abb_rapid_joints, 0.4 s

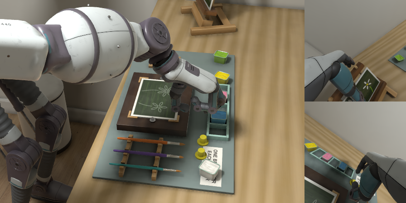R joints 108 52 -111 114 -142 53 -103, 699 -167 90, 3 2 -100, 99 15 3, 18, tips 24 30 133, 26 83 135, 8 54 93. L joints 35 44 11 116 45 -94 11, 636 473 223, 0 0 -100, -100 0 0, 119, tips 21 13 152, 30 -130 154, 6 -130 154. Torso joints 492. Camera 833 -976 781, -23 74 -63, 96 29 -1
T_ROB_R: MoveAbsJ [108.4,51.8,-111.0,114.4,-142.3,53.1,-102.9], vmax, fine, tool0;
T_ROB_R: g_MoveTo 17.9;
T_ROB_R: Set_thumb [23.8,30.5,133.2];
T_ROB_R: Set_index [25.5,83.4,135.2];
T_ROB_R: Set_middle [8.3,54.2,92.9];
T_ROB_L: MoveAbsJ [35.4,44.3,11.3,116.4,45.1,-93.6,10.7], vmax, fine, tool0;
T_ROB_L: g_MoveTo 119.0;
T_ROB_L: Set_thumb [21.3,13.5,151.9];
T_ROB_L: Set_index [29.9,-129.6,153.6];
T_ROB_L: Set_middle [5.7,-130.1,154.5];
Set_torso [491.5];

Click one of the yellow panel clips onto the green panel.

T_ROB_R: MoveAbsJ [108.0,51.4,-111.7,110.3,-141.8,50.0,-105.1], vmax, fine, tool0;
T_ROB_R: g_MoveTo 16.5;
T_ROB_R: Set_thumb [24.0,32.6,132.6];
T_ROB_R: Set_index [25.5,82.6,135.2];
T_ROB_R: Set_middle [8.3,54.2,93.5];
T_ROB_L: MoveAbsJ [35.5,44.3,11.3,116.5,45.1,-93.6,10.7], vmax, fine, tool0;
